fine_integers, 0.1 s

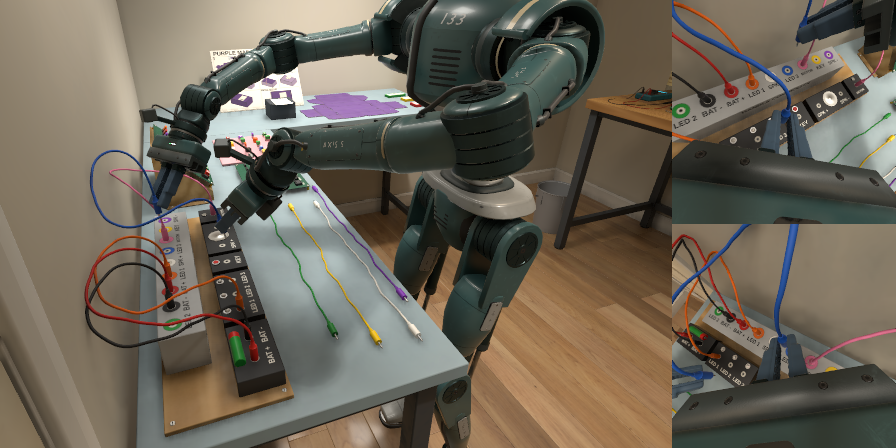R 658 -38 1009, 51 44 -74, 65 -76 -1, 11. L 551 63 993, 50 -46 -73, -63 -77 5, 11. Base. Camera 609 776 1365, -31 -82 -48, -94 35 0
65807,-3775,100903,-25491,-9276,-9810,1084,55147,6336,99266,25289,-8790,9718,1085,0,0,0

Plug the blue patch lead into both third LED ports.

65730,-3788,97486,-25231,-9197,-10402,0,55055,6318,94569,25357,-9066,10224,0,11,1,-2
